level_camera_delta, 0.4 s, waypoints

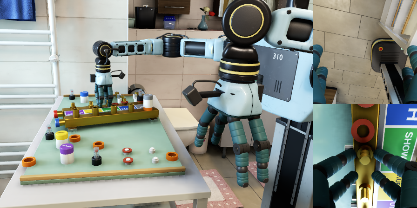R -207 361 1100, 0 100 0, 40 0 -92, 23, tips 19 -20 131, 19 20 131, -19 18 131, -19 -18 131. L 130 225 421, 0 100 0, -36 0 93, 112, tips 19 66 131, 19 -66 131, -19 -66 131, -19 66 131. Base. Camera 432, 1 31 95, 100 -4 0

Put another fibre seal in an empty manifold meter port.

R502492501500498500510t500496499i500505500m500506500r500494500 L500500500 B500500500
